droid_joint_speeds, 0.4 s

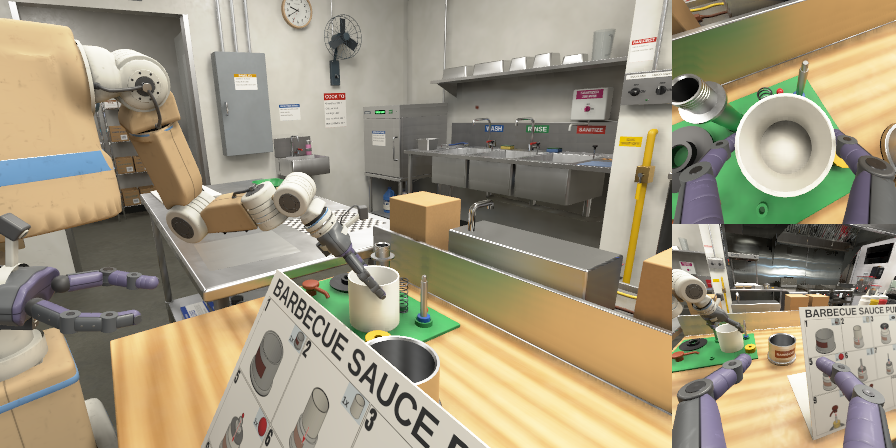R joints 0 -6 -39 107 -25 -33 94, 337 152 238, 47 86 -20, 88 -48 0, 75, tips 0 -46 146, 0 45 146. L joints -15 15 28 116 9 -79 118, 294 589 104, 33 51 -80, 84 -54 0, 98, tips 0 59 147, 0 -56 147. Torso joints 642. Camera 806 59 436, -73 63 -28, 66 75 -5

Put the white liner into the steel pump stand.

[0.00, 0.00, 0.00, 0.00, 0.00, 0.00, 0.00, 0.41, 0.000, 0.000, 0.000, 0.000, 0.000, 0.000, 0.26, -0.15, 0.26, 0.30, -0.16, -0.39, -0.39, 0.34, 0.000, -0.007, 0.000, 0.000, 0.006, -0.002, 0.000]
